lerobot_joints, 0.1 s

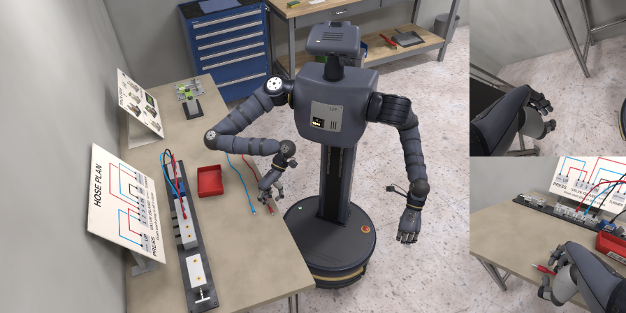R joints 63 37 -93 138 21 -110 143, 412 -106 881, 27 29 -92, 73 -68 0, 12, tips 18 28 107, 17 66 108, 6 43 74, -10 40 66, -21 39 60. L joints -52 6 27 120 44 -41 -31, 200 364 659, 0 0 -100, -100 -1 0, 15, tips 15 -32 124, 21 -62 125, 4 -62 126, -12 -63 122, -28 -65 109. Torso joints 672. Base. Camera 1201 333 1936, -61 -45 -66, -49 86 -13
{"right_j1.pos": 62.9, "right_j2.pos": 37.2, "right_j3.pos": -93.0, "right_j4.pos": 138.3, "right_j5.pos": 20.8, "right_j6.pos": -110.0, "right_j7.pos": 143.0, "right_grip.pos": 12, "right_thumb_x.pos": 17.8, "right_thumb_y.pos": 27.9, "right_thumb_z.pos": 106.6, "right_index_x.pos": 17.4, "right_index_y.pos": 65.9, "right_index_z.pos": 107.7, "right_middle_x.pos": 6.3, "right_middle_y.pos": 43.4, "right_middle_z.pos": 74.1, "right_ring_x.pos": -10.2, "right_ring_y.pos": 40.2, "right_ring_z.pos": 66.3, "right_little_x.pos": -21.1, "right_little_y.pos": 39.3, "right_little_z.pos": 59.7, "left_j1.pos": -51.7, "left_j2.pos": 5.7, "left_j3.pos": 27.1, "left_j4.pos": 120.1, "left_j5.pos": 44.3, "left_j6.pos": -40.7, "left_j7.pos": -31.2, "left_grip.pos": 16, "left_thumb_x.pos": 15.1, "left_thumb_y.pos": -31.7, "left_thumb_z.pos": 124.2, "left_index_x.pos": 21.0, "left_index_y.pos": -61.8, "left_index_z.pos": 125.5, "left_middle_x.pos": 4.1, "left_middle_y.pos": -61.8, "left_middle_z.pos": 125.6, "left_ring_x.pos": -12.5, "left_ring_y.pos": -62.8, "left_ring_z.pos": 121.7, "left_little_x.pos": -27.7, "left_little_y.pos": -64.9, "left_little_z.pos": 109.2, "t1.pos": 672.1, "forward.pos": 0.0, "left.pos": 0.0, "turn_left.pos": 0.0}

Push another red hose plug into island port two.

{"right_j1.pos": 62.8, "right_j2.pos": 37.2, "right_j3.pos": -92.7, "right_j4.pos": 138.2, "right_j5.pos": 21.0, "right_j6.pos": -110.3, "right_j7.pos": 143.2, "right_grip.pos": 12, "right_thumb_x.pos": 17.8, "right_thumb_y.pos": 28.0, "right_thumb_z.pos": 106.6, "right_index_x.pos": 17.4, "right_index_y.pos": 65.9, "right_index_z.pos": 107.5, "right_middle_x.pos": 6.3, "right_middle_y.pos": 43.7, "right_middle_z.pos": 74.5, "right_ring_x.pos": -10.2, "right_ring_y.pos": 40.1, "right_ring_z.pos": 66.3, "right_little_x.pos": -20.8, "right_little_y.pos": 39.3, "right_little_z.pos": 59.9, "left_j1.pos": -51.4, "left_j2.pos": 5.6, "left_j3.pos": 27.0, "left_j4.pos": 120.2, "left_j5.pos": 43.9, "left_j6.pos": -41.0, "left_j7.pos": -30.9, "left_grip.pos": 16, "left_thumb_x.pos": 15.4, "left_thumb_y.pos": -31.1, "left_thumb_z.pos": 124.8, "left_index_x.pos": 21.0, "left_index_y.pos": -61.7, "left_index_z.pos": 125.5, "left_middle_x.pos": 4.1, "left_middle_y.pos": -61.9, "left_middle_z.pos": 125.7, "left_ring_x.pos": -12.5, "left_ring_y.pos": -63.0, "left_ring_z.pos": 121.8, "left_little_x.pos": -27.7, "left_little_y.pos": -65.2, "left_little_z.pos": 109.0, "t1.pos": 672.0, "forward.pos": 0.0, "left.pos": 0.0, "turn_left.pos": 0.0}
